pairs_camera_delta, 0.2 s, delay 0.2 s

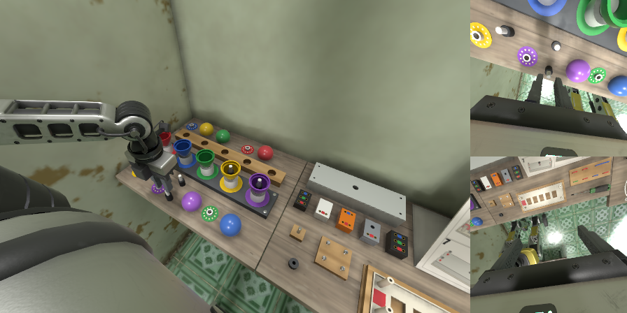R 378 114 32, 0 70 72, 84 39 -38, 110. L -194 77 516, 0 70 72, 90 31 -30, 23. Base. Head 33 46. Camera 1314, 0 -70 -72

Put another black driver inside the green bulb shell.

R: position x=+0 y=+0 z=+0 | L: position x=-1 y=+10 z=+9 rotation rx=-0.1 ry=-0.1 rz=-0.1 | head pan=-0.1 tilt=+0.0
